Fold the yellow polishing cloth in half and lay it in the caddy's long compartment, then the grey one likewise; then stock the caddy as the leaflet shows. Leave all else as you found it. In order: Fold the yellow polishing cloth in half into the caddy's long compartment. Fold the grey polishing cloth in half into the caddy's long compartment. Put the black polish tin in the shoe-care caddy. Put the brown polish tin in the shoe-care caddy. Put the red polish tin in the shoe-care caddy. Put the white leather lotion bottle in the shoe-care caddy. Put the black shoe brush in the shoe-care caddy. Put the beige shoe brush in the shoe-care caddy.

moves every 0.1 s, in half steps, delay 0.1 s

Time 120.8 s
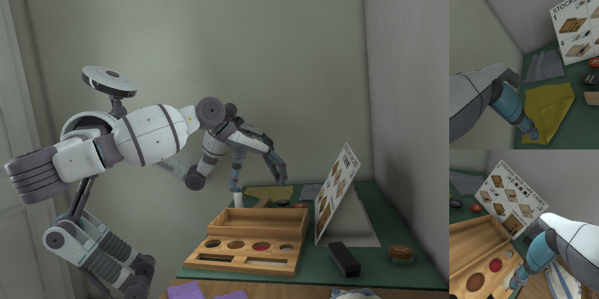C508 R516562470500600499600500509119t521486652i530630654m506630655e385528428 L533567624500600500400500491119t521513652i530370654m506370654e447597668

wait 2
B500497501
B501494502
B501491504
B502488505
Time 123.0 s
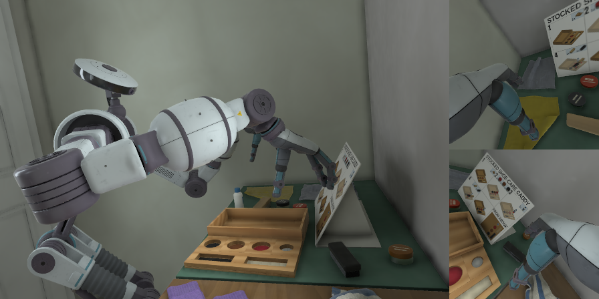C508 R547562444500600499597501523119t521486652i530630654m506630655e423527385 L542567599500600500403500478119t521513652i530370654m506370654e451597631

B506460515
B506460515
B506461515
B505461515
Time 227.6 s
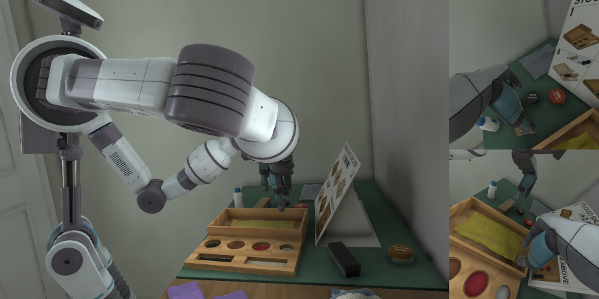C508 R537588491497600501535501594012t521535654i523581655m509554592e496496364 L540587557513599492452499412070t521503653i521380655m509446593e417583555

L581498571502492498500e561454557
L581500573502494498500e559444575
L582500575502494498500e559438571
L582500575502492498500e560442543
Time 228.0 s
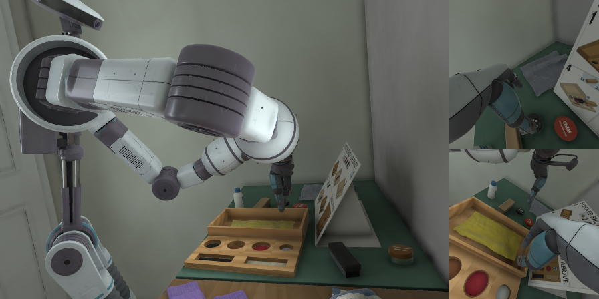C508 R537588491497600501535501594012t521535654i523581655m509554592e496496364 L559587575513599494457500410070t521503653i521381655m509446593e434570569

L580500575500492500500e561444521
L581500571500492500500e564442512
L583498573502492498500e564434510
L579508573502492498500
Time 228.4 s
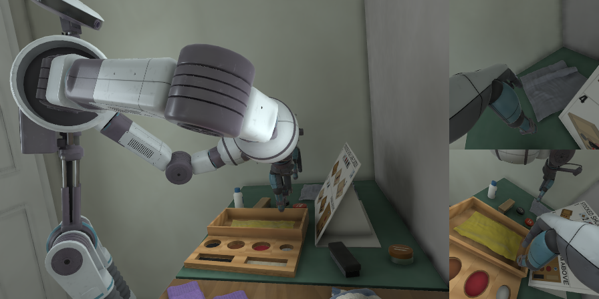C508 R537588491497600501535501594012t521535654i523581655m509554592e496496364 L577587590512599494463499407070t521503653i521381655m509446593e449556573

L575524568502494498500
L565548559502496498500
L541570537502496498500
L516578514
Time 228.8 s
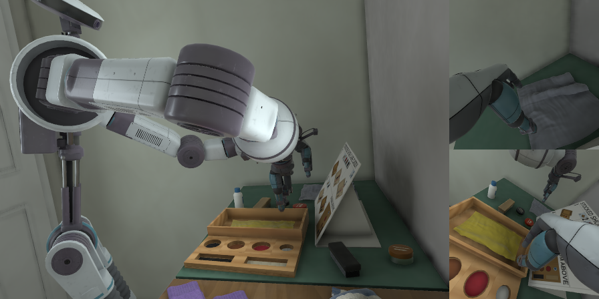C508 R536588491497600500535501594012t521535654i523581655m509554592e496496364 L592594604512599494467498406070t521503653i521381655m509446593e461541571

L502568504
L500542502
L500516500
L498508498
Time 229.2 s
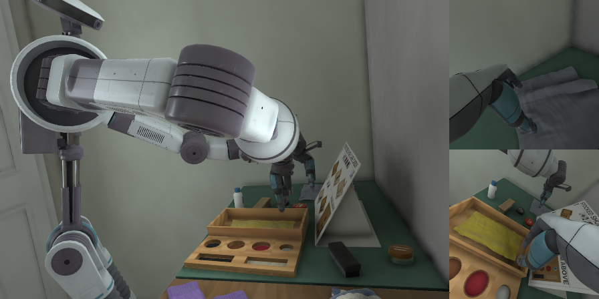C508 R537587491497600501535501594012t521535654i523581655m509554592e496496364 L593606605513599495467499405070t521503653i521381655m509446593e462541569

hold
hold
L500510502
L500520504e501494508
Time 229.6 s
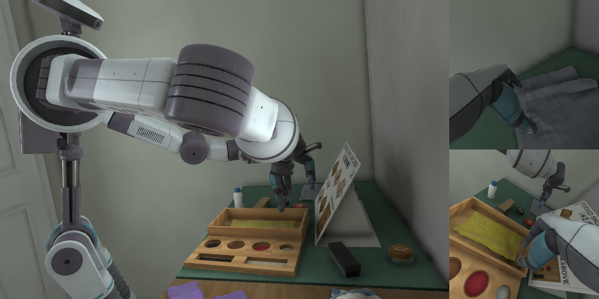C508 R537588491497600501535501594012t521535654i523581655m509554592e496496364 L593607605513599495467500405070t521503653i521381655m509446593e462541569

L500530504e503488512
L501536506e506486503
L500528504e508488497
L498520502e504492500
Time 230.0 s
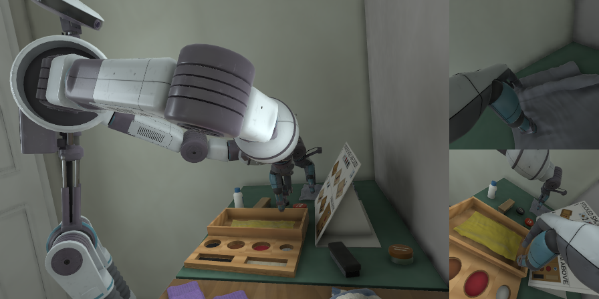C508 R537588491497600501535501594012t521535654i523581655m509554592e496496364 L593613606513599495467500405070t521503653i521381655m509446593e464539570

L500510500e502496502
hold
hold
hold
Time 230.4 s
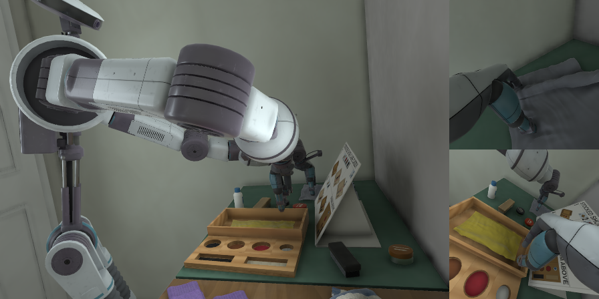C508 R536588491497600501535501594012t521535654i523581655m509554592e496496364 L593615606513599495467500405070t521503653i521380655m509446593e464538570

hold
L502506500
L502510500i500501499
L502514500t501500500
hold
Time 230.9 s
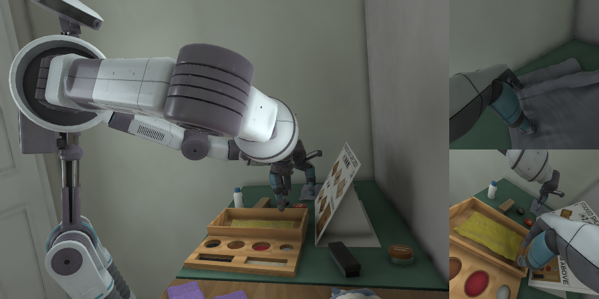C508 R536588491497600501535501594012t521535654i523581655m509554592e496496364 L593615606513599495467499405071t521504653i521380654m509446593e465537570

Li501501500
L500514498502500500500
hold
Lt502499500i501501501
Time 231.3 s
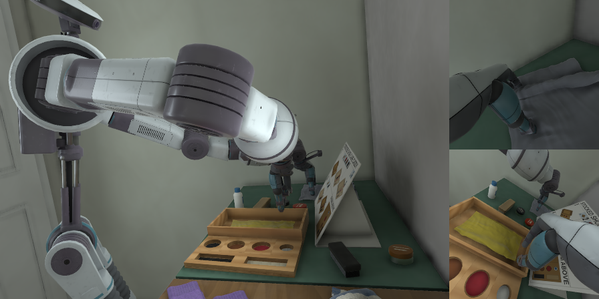C508 R536588491497600501535501594012t521535654i523581655m509554592e496496364 L593615606513599495467499406071t521504653i521380654m509446593e465537570

hold
L502514498500500500500i501502501
L502514500t502499501
L502516500
hold
